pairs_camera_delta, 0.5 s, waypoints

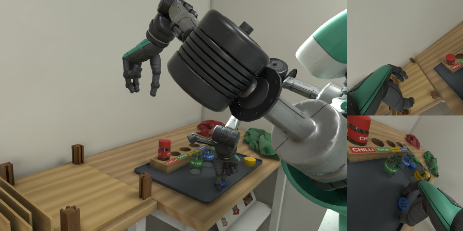R 155 224 932, -5 97 24, 29 -22 93, 48, tips 15 15 124, 24 78 126, 7 79 125, -10 40 66, -21 39 59. L -80 -70 734, -6 97 23, 78 18 -60, 52, tips 15 -13 125, 24 -80 125, 6 -80 125, -10 -41 66, -21 -39 59. Base. Camera 449, 5 -97 -24

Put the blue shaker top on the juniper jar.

R: position x=+0 y=-2 z=-1 rotation rx=+0.1 ry=+0.0 rz=-0.1 grip=-30 thumb thumb_x=+1 thumb_y=+13 thumb_z=-1 index index_x=-1 index_y=-11 index_z=-1 middle middle_x=+0 middle_y=-10 middle_z=-1 ring ring_x=+0 ring_y=+0 ring_z=-3 little little_x=+0 little_y=+0 little_z=-2 | L: position x=+0 y=+0 z=+0 grip=+1 thumb thumb_x=+0 thumb_y=+0 thumb_z=+0 index index_x=+0 index_y=+0 index_z=+0 middle middle_x=+0 middle_y=-1 middle_z=+0 ring ring_x=+0 ring_y=+0 ring_z=+0 little little_x=+1 little_y=+0 little_z=+0 | base forward=+0 left=+0 turn_left=+0.0
